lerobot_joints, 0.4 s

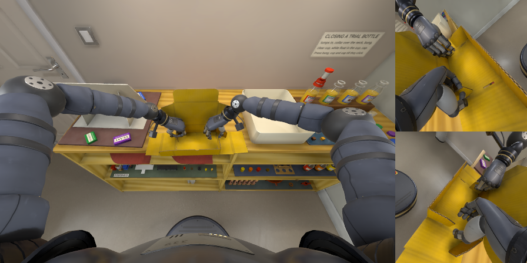R joints 78 32 -100 79 109 -51 -55, 541 -90 891, 1 -10 -99, -3 99 -10, 34, tips 15 22 124, 21 71 126, 4 72 125, -13 72 122, -27 74 109. L joints 95 27 -136 81 -26 24 97, 556 102 870, 10 2 -99, -7 100 2, 0, tips 19 -33 108, 20 -47 106, 7 -46 61, -10 -43 56, -22 -41 50. Torso joints 755. Base. Head 0 52. Camera 121 0 1460, 62 0 -78, 0 -100 0
{"right_j1.pos": 78.3, "right_j2.pos": 31.8, "right_j3.pos": -100.4, "right_j4.pos": 79.0, "right_j5.pos": 109.4, "right_j6.pos": -51.0, "right_j7.pos": -55.4, "right_grip.pos": 35, "right_thumb_x.pos": 15.3, "right_thumb_y.pos": 22.3, "right_thumb_z.pos": 124.2, "right_index_x.pos": 21.2, "right_index_y.pos": 70.6, "right_index_z.pos": 125.7, "right_middle_x.pos": 4.0, "right_middle_y.pos": 71.5, "right_middle_z.pos": 124.9, "right_ring_x.pos": -12.8, "right_ring_y.pos": 71.7, "right_ring_z.pos": 121.7, "right_little_x.pos": -27.2, "right_little_y.pos": 74.3, "right_little_z.pos": 109.4, "left_j1.pos": 95.1, "left_j2.pos": 26.5, "left_j3.pos": -135.8, "left_j4.pos": 80.7, "left_j5.pos": -25.8, "left_j6.pos": 24.2, "left_j7.pos": 97.2, "left_grip.pos": 0, "left_thumb_x.pos": 18.7, "left_thumb_y.pos": -33.2, "left_thumb_z.pos": 107.7, "left_index_x.pos": 20.0, "left_index_y.pos": -47.2, "left_index_z.pos": 105.8, "left_middle_x.pos": 6.9, "left_middle_y.pos": -46.1, "left_middle_z.pos": 60.6, "left_ring_x.pos": -10.2, "left_ring_y.pos": -42.8, "left_ring_z.pos": 55.7, "left_little_x.pos": -21.5, "left_little_y.pos": -41.3, "left_little_z.pos": 49.8, "t1.pos": 755.2, "forward.pos": 0.0, "left.pos": 0.0, "turn_left.pos": 0.0, "pan.pos": 0.0, "tilt.pos": 51.7}

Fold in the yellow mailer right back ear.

{"right_j1.pos": 78.0, "right_j2.pos": 30.9, "right_j3.pos": -101.2, "right_j4.pos": 77.8, "right_j5.pos": 108.1, "right_j6.pos": -51.2, "right_j7.pos": -54.9, "right_grip.pos": 22, "right_thumb_x.pos": 15.3, "right_thumb_y.pos": 27.6, "right_thumb_z.pos": 124.2, "right_index_x.pos": 21.2, "right_index_y.pos": 62.9, "right_index_z.pos": 125.1, "right_middle_x.pos": 4.0, "right_middle_y.pos": 64.9, "right_middle_z.pos": 124.9, "right_ring_x.pos": -12.8, "right_ring_y.pos": 63.4, "right_ring_z.pos": 121.7, "right_little_x.pos": -27.3, "right_little_y.pos": 66.8, "right_little_z.pos": 109.4, "left_j1.pos": 92.2, "left_j2.pos": 26.2, "left_j3.pos": -134.5, "left_j4.pos": 77.4, "left_j5.pos": -25.1, "left_j6.pos": 26.9, "left_j7.pos": 95.9, "left_grip.pos": 0, "left_thumb_x.pos": 19.8, "left_thumb_y.pos": -49.8, "left_thumb_z.pos": 95.2, "left_index_x.pos": 24.0, "left_index_y.pos": -30.2, "left_index_z.pos": 92.2, "left_middle_x.pos": 6.7, "left_middle_y.pos": -44.8, "left_middle_z.pos": 62.9, "left_ring_x.pos": -10.6, "left_ring_y.pos": -42.3, "left_ring_z.pos": 55.9, "left_little_x.pos": -21.5, "left_little_y.pos": -41.3, "left_little_z.pos": 50.7, "t1.pos": 754.2, "forward.pos": 0.0, "left.pos": 0.0, "turn_left.pos": 0.0, "pan.pos": 0.1, "tilt.pos": 51.6}
